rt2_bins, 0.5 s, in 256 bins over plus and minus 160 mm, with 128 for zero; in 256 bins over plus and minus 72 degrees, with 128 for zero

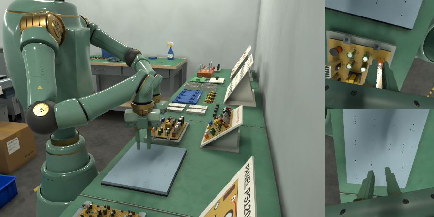R 369 -348 907, 0 0 -100, 100 0 0, 23. L 409 -70 851, 1 0 -100, -94 34 -1, 11. Base. Camera 386 -1144 1306, 6 94 -32, 100 -6 0

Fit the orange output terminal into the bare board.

0 128 128 128 128 128 128 201 128 128 124 128 128 128 238 128 128 128
